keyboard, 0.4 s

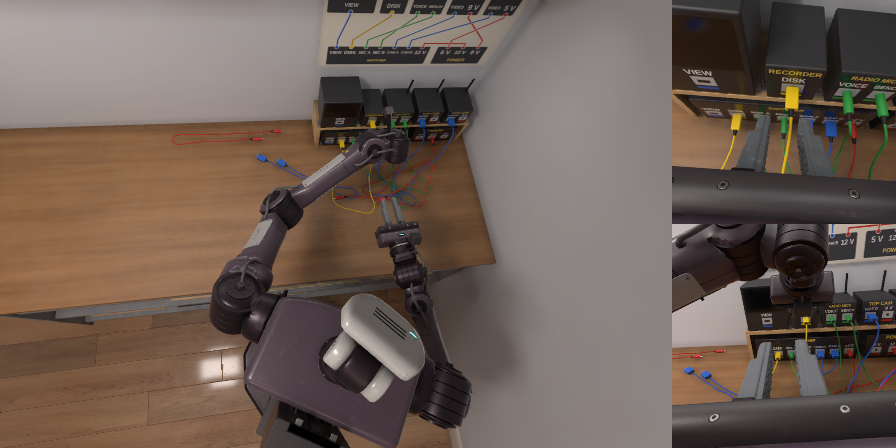R 260 889 375, -19 8 98, 98 0 19, 20. L 249 952 646, -8 70 71, 99 0 11, 25. Base. Camera 1149, 12 94 32, 99 -12 0

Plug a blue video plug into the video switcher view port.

L> a53 f2 s70 z4
